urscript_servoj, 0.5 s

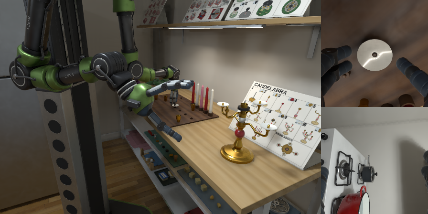R joints 10 -36 141 0 -63 0, 436 -285 343, 97 -18 -14, 14 -2 99, 126, tips 0 -75 146, 12 74 147, -12 74 147. L joints 61 -4 90 -19 -51 -148, 259 596 55, 0 -2 -100, 8 100 -2, 61, tips 0 39 145, 12 -39 147, -12 -39 146. Torso joints 816. Base. Camera 504 -754 535, -23 90 -36, 97 25 0
servoj([0.1747, -0.6308, 2.4593, -0.0085, -1.0937, 0.0074]) # right
rq_move(0) # right
set_thumb([0.000, -0.075, 0.146]) # right
set_index([0.012, 0.074, 0.147]) # right
set_middle([-0.012, 0.074, 0.147]) # right
servoj([1.0624, -0.0626, 1.5631, -0.3385, -0.8913, -2.5811]) # left
rq_move(132) # left
set_thumb([0.000, 0.039, 0.145]) # left
set_index([0.012, -0.039, 0.147]) # left
set_middle([-0.012, -0.039, 0.146]) # left
set_torso([0.816])
set_base([0.000, 0.000, 0.0000])

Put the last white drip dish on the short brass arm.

servoj([1.0620, -0.0488, 1.4869, -0.3567, -0.8321, -2.5516]) # left
rq_move(183) # left
set_thumb([0.000, 0.032, 0.145]) # left
set_index([0.012, -0.032, 0.147]) # left
set_middle([-0.012, -0.032, 0.146]) # left
set_base([0.000, 0.000, -0.0001])
